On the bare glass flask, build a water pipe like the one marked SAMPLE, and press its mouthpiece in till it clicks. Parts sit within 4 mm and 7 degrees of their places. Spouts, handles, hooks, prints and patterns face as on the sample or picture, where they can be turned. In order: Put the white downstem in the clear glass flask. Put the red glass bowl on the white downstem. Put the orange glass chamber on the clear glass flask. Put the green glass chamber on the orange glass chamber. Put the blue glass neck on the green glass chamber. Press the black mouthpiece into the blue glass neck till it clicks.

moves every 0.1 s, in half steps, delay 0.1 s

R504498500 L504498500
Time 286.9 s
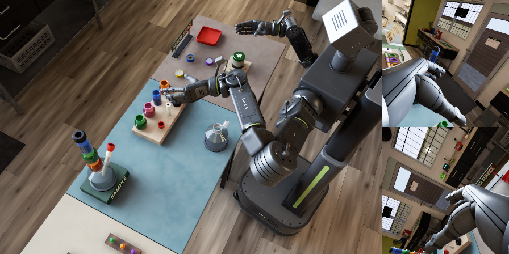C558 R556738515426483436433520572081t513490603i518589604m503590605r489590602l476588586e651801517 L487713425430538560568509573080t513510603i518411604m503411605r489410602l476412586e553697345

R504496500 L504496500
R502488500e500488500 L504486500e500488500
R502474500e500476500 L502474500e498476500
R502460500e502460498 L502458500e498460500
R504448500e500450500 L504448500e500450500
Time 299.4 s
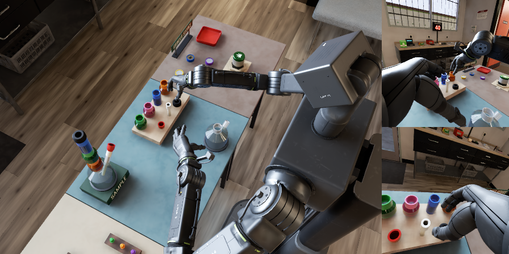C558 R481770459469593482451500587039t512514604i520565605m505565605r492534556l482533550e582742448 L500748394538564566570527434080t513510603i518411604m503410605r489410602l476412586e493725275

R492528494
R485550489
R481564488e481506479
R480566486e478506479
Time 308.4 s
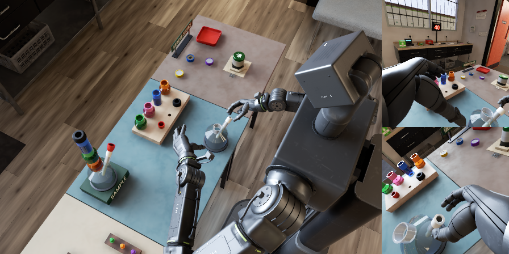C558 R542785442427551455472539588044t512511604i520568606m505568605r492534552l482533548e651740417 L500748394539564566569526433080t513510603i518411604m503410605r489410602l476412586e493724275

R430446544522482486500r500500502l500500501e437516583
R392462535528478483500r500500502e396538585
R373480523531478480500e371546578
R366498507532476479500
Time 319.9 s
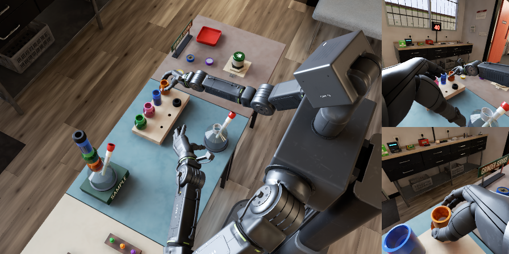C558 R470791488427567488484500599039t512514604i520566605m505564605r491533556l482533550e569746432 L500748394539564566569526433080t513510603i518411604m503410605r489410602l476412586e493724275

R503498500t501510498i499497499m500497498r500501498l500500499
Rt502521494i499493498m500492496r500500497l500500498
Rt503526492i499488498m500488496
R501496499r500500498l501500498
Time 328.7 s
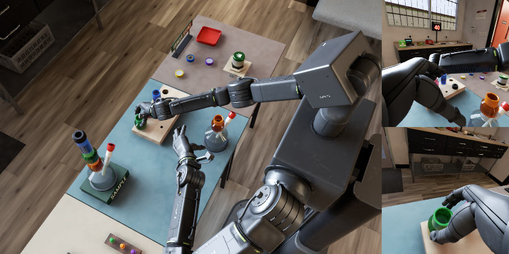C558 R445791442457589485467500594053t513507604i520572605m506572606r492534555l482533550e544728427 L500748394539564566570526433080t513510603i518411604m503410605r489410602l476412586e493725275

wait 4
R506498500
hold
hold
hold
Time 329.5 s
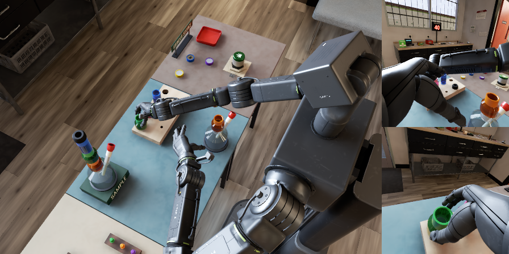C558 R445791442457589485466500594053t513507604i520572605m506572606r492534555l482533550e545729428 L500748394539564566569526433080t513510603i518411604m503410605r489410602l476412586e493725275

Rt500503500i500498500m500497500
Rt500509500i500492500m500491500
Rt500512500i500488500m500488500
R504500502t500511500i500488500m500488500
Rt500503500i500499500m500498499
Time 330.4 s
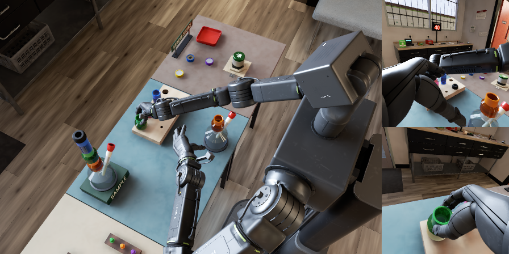C558 R445791442457589485466500594031t513518604i520561605m505562605r492534554l482533549e545729428 L500748394539564566569526433080t513510603i518411604m503410605r489410602l476412586e493725275

R503486500t502526491i499485496m500484495r500500498l501500498
R503472500r500500498
R504450499t501523493i499487497m500486496r500500498l500500498
R507430499t501519495i498491498m499489497r500500498l500500498e513488542
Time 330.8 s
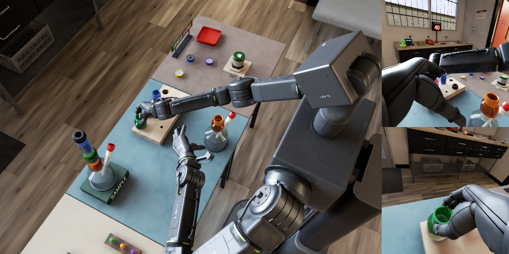C558 R445789442457589485467500594029t513519604i520560605m506561605r492534551l483533547e545729429 L500748394539564566570526433080t513510603i518411604m503410605r489410602l476412586e493725275

R519408497500490500500t501520494i498490498m499488496r500500498
R537396494500478500500t502523493i498489498m499487496r500500498l500501498
R557392489500466500500t502526492i499487497m500485495
R576394486499458501500t502527491i499486496r499501499
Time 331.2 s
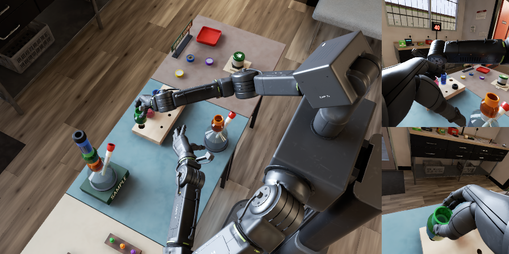C558 R447776441458589483462500593030t513518604i520561605m505561605r492533549l482533545e550727438 L500748394539564566569526433080t513510603i518411604m503410605r489410602l476412586e493725275

R589400482499456501500l500501499e583478592
R595408480500454500500e583470587
R597416480500452500500
R599422479499452499500r500501499
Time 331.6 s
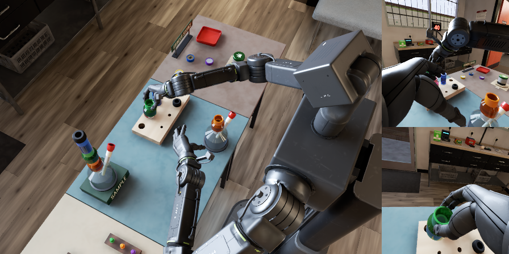C558 R459760439462589475444499583029t512518604i520560605m506561605r491534548l482534543e564725454 L500748394539564566569526433080t513510603i518411604m503410605r489410602l476412586e493724275

R600428480499452499500
R602432479499452499500
R605438479499452499500
R607444479499452499500
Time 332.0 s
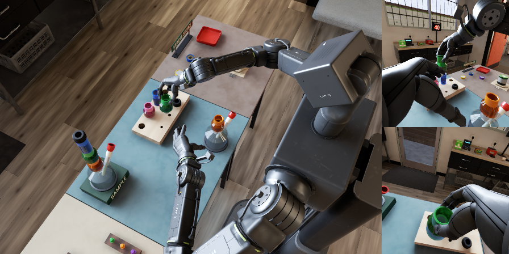C558 R478746435471589465421499562029t512518604i520560605m506561605r492535547l482535543e578719465 L500748394539564566569526433080t513510603i518411604m503410605r489410602l476412586e493724275

R610450479499452499500e590448540
R615456478499452499500e597444537
R620464478497452500500
R623476478497454500500t504527491r500501500l500501500
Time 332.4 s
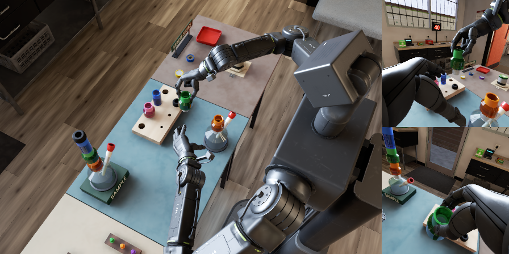C558 R497737431483589459407500538029t512518604i520560605m506561605r492535547l482535543e594710473 L500748394539564566569526433080t513510603i518411604m503410605r489410602l476412586e493724275

R619492480500456500500
R610510482500462500500
R587528486499468499500
R563542489499474499500
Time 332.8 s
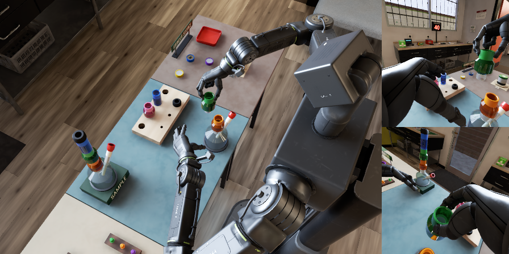C558 R517735427493590456401499513029t513518604i520560605m506561605r492536547l482535543e612702475 L500748394539564566569526433080t513510603i518411604m503410605r489410602l476412586e493724275

R534544493
R516540497499490499500t503524492i498489497m499487495
R506526497t502520495i498491498m499489497
hold
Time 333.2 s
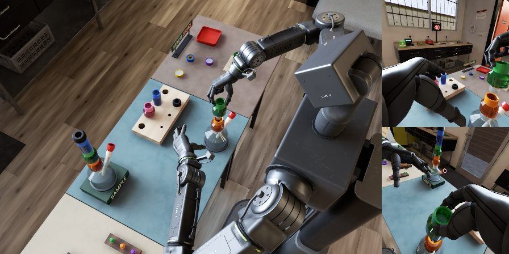C558 R525742426499589455400500502029t513518604i520560605m505561605r492536547l482535543e619700474 L500748394539564566569526433080t513510603i518411604m503410605r489410602l476412586e493724275

hold
hold
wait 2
R499498499
hold
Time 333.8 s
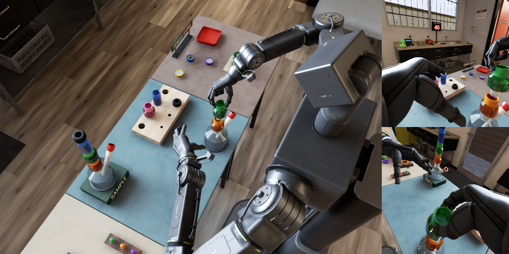C558 R526744426500589454400500501030t513518605i519560605m505561606r492536547l482535543e619700474 L500748394539564566569526433080t513510603i518411604m503410605r489410602l476412586e493724275

hold
R500498497
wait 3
R501500499503500503500t500520494i499491498
R503504497507500502500
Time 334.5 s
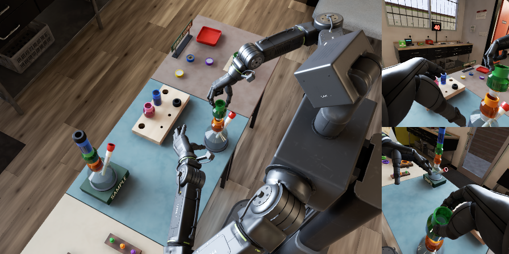C558 R525744426500589454400500501030t513518605i519560605m505561606r492536547l482535543e618701474 L500748394539564566569526433080t513510603i518411604m503410605r489410602l476412586e493724275

R503508497510500502500
R502512496510500502500
R502512496
R503512497
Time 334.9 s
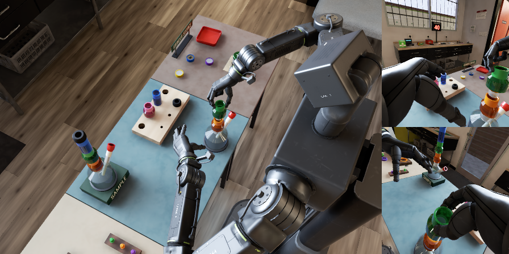C558 R525745426499591458400499501030t512518604i519560605m505561606r492536547l482535543e618701474 L500748394539564566569526433080t513510603i518411604m503410605r489410602l476412586e493724275

R503512497
R501514499
R501514499
R501514499t502521494i499490498m500488496
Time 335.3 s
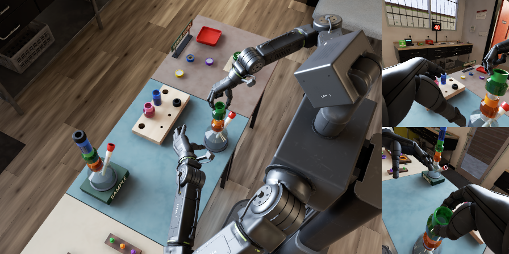C558 R525748426498591459400499501030t512518604i519560605m505561606r492536547l482535543e618702474 L500748394539564566569526433080t513510603i518411604m503410605r489410602l476412586e493724275

R503512497t502524493i499489497m500487495
R503512497t503526492i499487497m500486495
R501512499t503528491m500485494
R501512499
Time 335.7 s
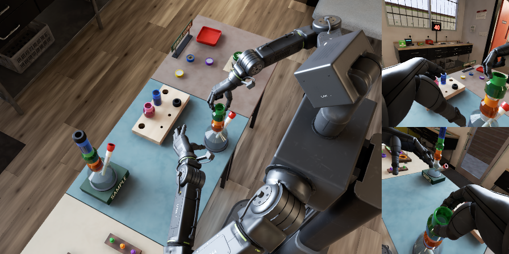C558 R525750426499591459400499501030t512518604i519560605m505561606r492536547l482535543e618703473 L500748394539564566569526433080t513510603i518411604m503410605r489410602l476412586e493724275

R501510499
hold
Rt502521494i499491498m500489496r500501499
Rt502520494i499492498m500490496
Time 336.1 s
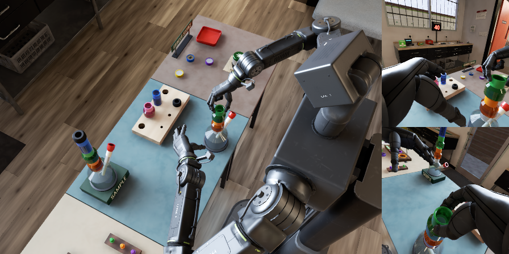C558 R525752426498591459400499501029t512518604i520560605m505560605r492536547l482535543e618704473 L500748394539564566569526433080t513510603i518411604m503410605r489410602l476412586e493724275

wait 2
R501500499t501510498i499495499m500494498
Rt500499500i500499500m500499500
Rt500499500i500501500m500501500
Rt500499500i500502500m500502500
Rt500499500i500502500m500502500
R500496497t500498500i500503500m500503500
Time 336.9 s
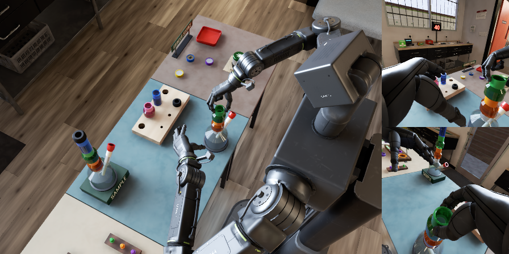C558 R525752426498591459400499501034t512516604i520562605m506563605r492537547l482536543e618704473 L500748394539564566569526433080t513510603i518411604m503410605r489410602l476412586e493724275

R500492497t500492500i500508500m500507500r500500502l500498502
R501488499t500491500i500509500m500508500r500498505l500499502
R502486511r500497505l500498504
R503486527r500499504
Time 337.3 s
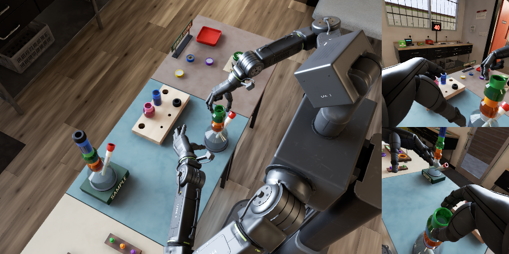C558 R525752426498591459400499501047t512509604i520569606m506569606r492536549l482534544e618704473 L500748394539564566569526433080t513510603i518411604m503410605r489410602l476412586e493724275

R500486551499506501500r500501503l500500501
R495488572497512503500r500500503l501500501
R477498591491522505500r500500502l501500501
R456512601488530508500
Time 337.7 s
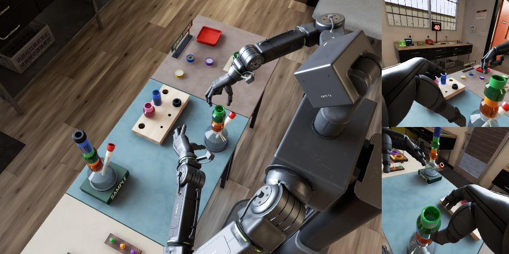C558 R525749433497591459400498503053t512506604i520572605m506572605r492535554l482534547e620700473 L500748394539564566569526433080t513510603i518411604m503410605r489410602l476412586e493724275

R438526599484538509500r500499501l500500501
R428536591484542509500l500500501
R426542580484544509500l500500501e456538499
R424546571484544509500m499500500l500500501
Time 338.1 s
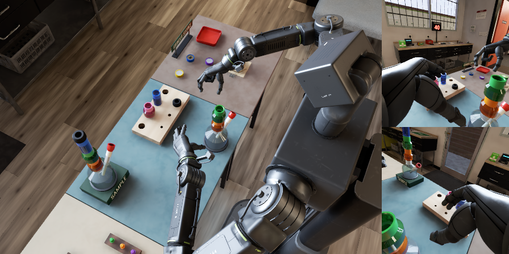C558 R515753450484587453403495523053t512506604i520572605m506572605r492534555l482533548e618703473 L500748394539564566570526433080t513510603i518411604m503410605r489410602l476412586e493724275

R424546562485544511500l500500501
R423548558485542511500
R421550552485542511500l500500501
R418552549484544509500
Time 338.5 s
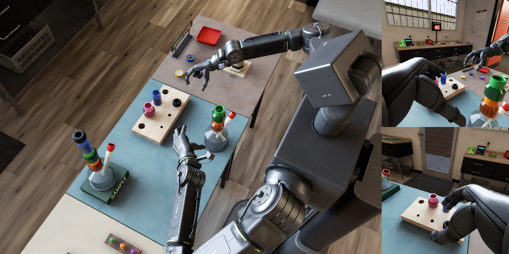C558 R501760462468581450412494547053t512506604i520572605m505572605r492534555l482533549e610711472 L500748394539564566569526433080t513510603i518411604m503410605r489410602l476412586e493724275

R415554544482544510500
R411556539484544512500
R407562535485544511500
R405566529485544511500
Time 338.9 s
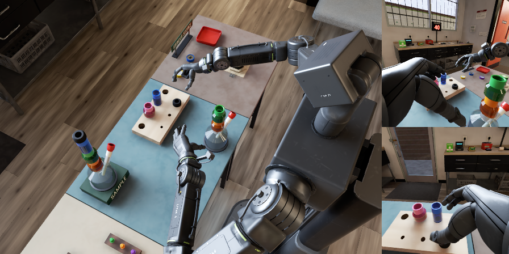C558 R486769470451573452427495568053t512506604i520572605m505572605r492534555l482533550e598722468 L500748394539564566570526433080t513510603i518411604m503410605r489410602l476412586e493724275

R408568520485540508500
R414568509487536506500
R431562495491526505500
R448556484496516504500
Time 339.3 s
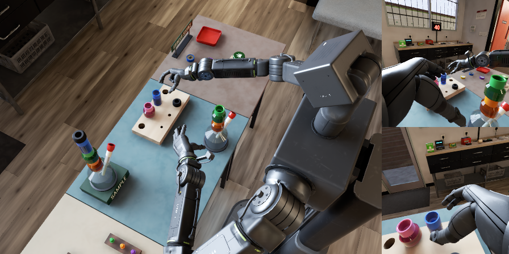C558 R470780475437566459444499583053t512506604i520572605m505572605r492534555l482533550e581733456 L500748394539564566570526433080t513510603i518411604m503410605r489410602l476412586e493725275

R466544483
R477532486
R488518492500502500500
hold
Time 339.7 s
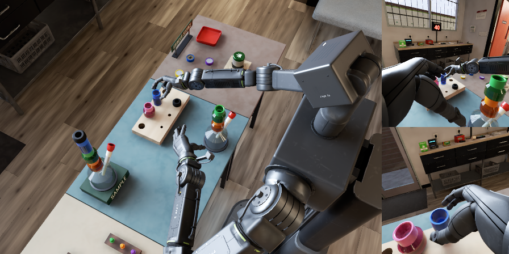C558 R463788474433564462450500587053t512506604i520572605m505572605r492534555l482533550e571736449 L500748394539564566570526433080t513510603i518411604m503410605r489410602l476412586e493725275

hold
hold
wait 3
R506496497
hold
